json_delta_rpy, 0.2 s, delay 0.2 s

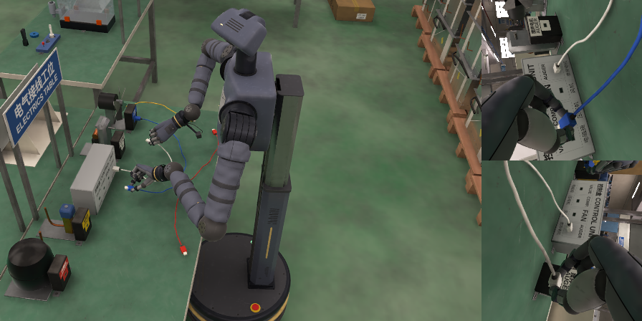R 413 -232 87, 70 -32 -64, 42 91 0, 6, tips 16 33 124, 16 62 125, 7 45 63, -10 43 56, -22 42 51. L 456 60 87, 72 26 -64, -34 94 0, 6, tips 15 -32 124, 15 -61 125, 6 -45 63, -10 -42 56, -22 -41 51. Base. Camera 158 1471 1481, -6 -75 -66, -100 2 7

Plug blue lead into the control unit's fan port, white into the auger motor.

{"right": {"position": {"x": 17.9, "y": 2.5, "z": 2.4}, "rotation": {"roll": 0.0, "pitch": 0.2, "yaw": 5.4}, "grip": 0.00}, "left": {"position": {"x": 11.2, "y": -22.9, "z": 2.8}, "rotation": {"roll": -0.3, "pitch": 0.3, "yaw": -8.0}, "grip": 0.00}}
